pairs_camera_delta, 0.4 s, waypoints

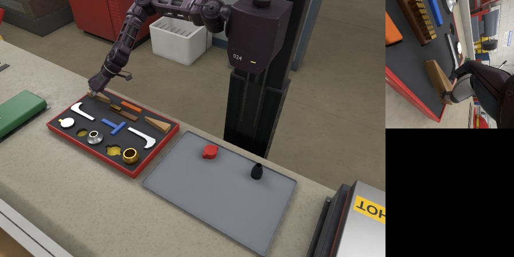R -418 -152 1235, -43 36 82, -54 63 -56, 13, tips 13 21 105, 13 56 105, 6 37 55, -9 35 50, -18 35 45. Base. Camera 849, 0 -69 -73

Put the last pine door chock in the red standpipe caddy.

position x=+0 y=+4 z=+4 rotation rx=-0.2 ry=+0.4 rz=-0.4 grip=-13 thumb thumb_x=+0 thumb_y=+7 thumb_z=-1 index index_x=+1 index_y=-6 index_z=-1 middle middle_x=+0 middle_y=+0 middle_z=+0 ring ring_x=+0 ring_y=+0 ring_z=+0 little little_x=+0 little_y=+0 little_z=+0 | base forward=+0 left=+0 turn_left=+0.0
